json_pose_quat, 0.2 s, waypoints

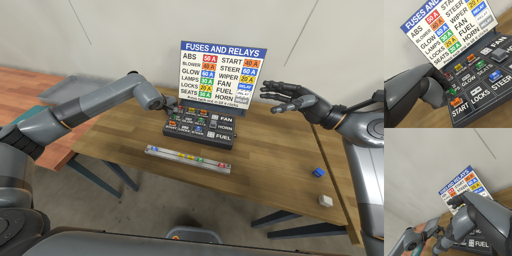R 470 -195 339, 8 99 -10, 100 -8 -5, 96, tips 17 -13 122, 29 106 123, 6 107 125, -18 107 121. L 595 133 122, 7 -4 -100, -98 19 -7, 2, tips 16 -35 123, 24 -54 125, 6 -54 124, -13 -42 57. Base. Camera 127 6 583, 65 5 -76, 8 -100 0
{"right": {"position": [0.470, -0.195, 0.339], "rotation": [0.467, -0.558, -0.490, -0.480], "gripper": 0.096, "thumb": [0.017, -0.013, 0.122], "index": [0.029, 0.106, 0.123], "middle": [0.006, 0.107, 0.125], "ring": [-0.018, 0.107, 0.121]}, "left": {"position": [0.595, 0.133, 0.122], "rotation": [0.014, -0.635, 0.772, -0.035], "gripper": 0.002, "thumb": [0.016, -0.035, 0.123], "index": [0.024, -0.054, 0.125], "middle": [0.006, -0.054, 0.124], "ring": [-0.013, -0.042, 0.057]}, "base": [0.000, 0.000, 0.000]}

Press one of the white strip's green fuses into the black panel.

{"left": {"position": [0.641, 0.135, 0.115], "rotation": [0.019, -0.635, 0.771, -0.044], "gripper": 0.000, "thumb": [0.023, -0.074, 0.102], "index": [0.022, -0.030, 0.113], "middle": [0.006, -0.037, 0.113], "ring": [-0.013, -0.041, 0.058]}}
